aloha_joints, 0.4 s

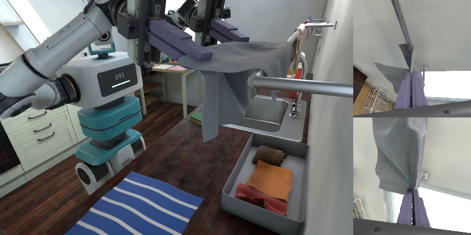R joints 111 40 -74 85 42 -83 -36, 687 -311 1391, 90 -30 -31, 30 -8 95, 2. L joints 133 5 -115 66 -87 23 -43, 683 -123 1390, 78 -57 -24, 22 -11 97, 2. Torso joints 397. Base. Camera 823 -566 1444, -52 73 -44, 83 55 -6
[2.314, 0.090, -2.006, 1.145, -1.514, 0.399, -0.758, 0.02, 1.944, 0.694, -1.296, 1.486, 0.728, -1.449, -0.628, 0.02, 0.397, 0.000, 0.000, 0.000]

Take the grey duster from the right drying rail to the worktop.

[2.378, 0.158, -1.960, 1.290, -1.427, 0.516, -0.717, 0.00, 2.005, 0.720, -1.289, 1.564, 0.873, -1.613, -0.662, 0.00, 0.397, 0.000, 0.000, 0.000]
